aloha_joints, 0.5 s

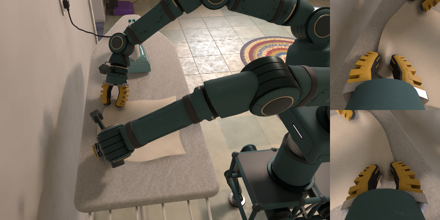R joints 0 66 -10 59 37 49 83, 748 -102 898, 24 60 -76, 93 -38 -1, 26. L joints 1 70 -8 49 32 54 86, 762 92 897, 20 -61 -77, -95 -31 0, 25. Torso joints 105. Camera 671 619 1514, -10 -73 -68, -99 13 0
[0.019, 1.223, -0.132, 0.858, 0.563, 0.949, 1.493, 0.29, 0.008, 1.145, -0.167, 1.023, 0.651, 0.852, 1.447, 0.29, 0.105]

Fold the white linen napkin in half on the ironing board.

[0.018, 1.200, -0.125, 0.923, 0.566, 0.905, 1.467, 0.11, 0.007, 1.132, -0.162, 1.066, 0.655, 0.824, 1.430, 0.11, 0.104]
